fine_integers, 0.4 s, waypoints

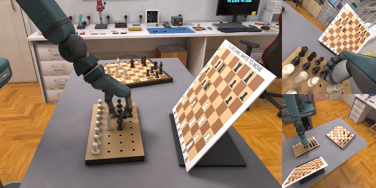R 600 -78 900, 0 0 -100, 99 -17 0, 8, tips 15 34 124, 24 59 125, 6 55 126. Camera 675 -660 1274, -1 89 -46, 100 1 0
60008,-7756,89988,-24054,-20208,-41,761,1504,3444,12445,2381,5886,12531,619,5525,12551

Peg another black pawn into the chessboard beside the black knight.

60063,-7762,89985,-24050,-20209,-46,0,1504,3944,12345,2297,5576,12457,620,5443,12395
